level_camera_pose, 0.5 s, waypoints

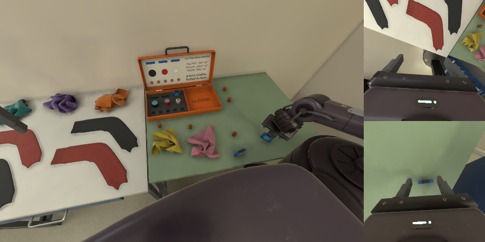R 425 555 340, 36 87 35, 68 1 -73, 66. L -416 262 143, 1 100 0, 89 0 45, 110. Base. Head -26 54. Camera 639, 0 81 58, 100 0 0
R606639335536587535568501427066 L396565286501600500589500545110 B500500500 E500500

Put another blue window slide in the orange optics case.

R607642335537586534569500427066
